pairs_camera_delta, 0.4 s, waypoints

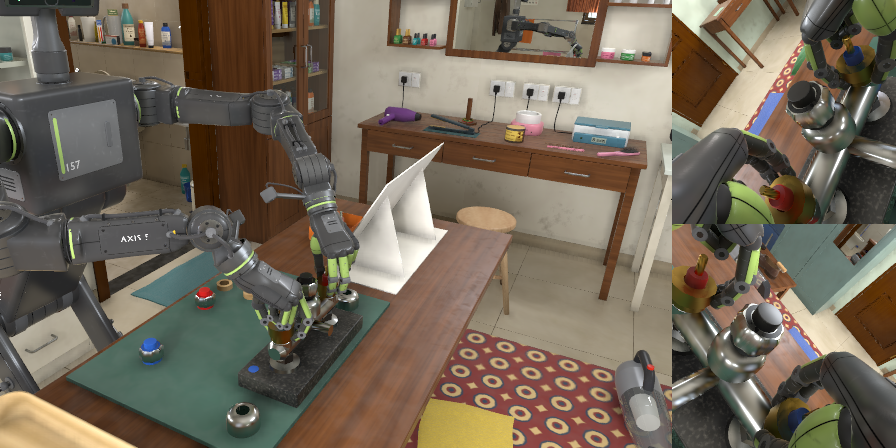R -95 182 929, -1 91 41, 100 4 -5, 25, tips 26 30 123, 24 68 125, 6 71 126, -10 43 56, -22 42 51. L -16 116 1060, -4 92 40, -50 -37 79, 36, tips 15 -21 124, 24 -72 125, 6 -72 125, -10 -42 56, -22 -41 51. Base. Camera 652, 3 -92 -40

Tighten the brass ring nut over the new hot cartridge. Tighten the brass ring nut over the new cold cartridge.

R: position x=+3 y=-3 z=-8 rotation rx=+0.1 ry=-1.1 rz=-0.3 grip=+1 thumb thumb_x=+0 thumb_y=-2 thumb_z=+0 index index_x=+0 index_y=+3 index_z=+0 middle middle_x=+0 middle_y=+2 middle_z=+0 ring ring_x=+0 ring_y=-1 ring_z=+0 little little_x=+1 little_y=-1 little_z=+1 | L: position x=+0 y=+0 z=+1 rotation rx=+0.2 ry=-0.3 rz=+0.1 grip=-14 thumb thumb_x=+4 thumb_y=-34 thumb_z=-12 index index_x=-3 index_y=+18 index_z=-5 middle middle_x=-1 middle_y=+17 middle_z=-6 ring ring_x=+0 ring_y=+0 ring_z=+0 little little_x=+1 little_y=+1 little_z=+1 | base forward=+0 left=+0 turn_left=-0.1
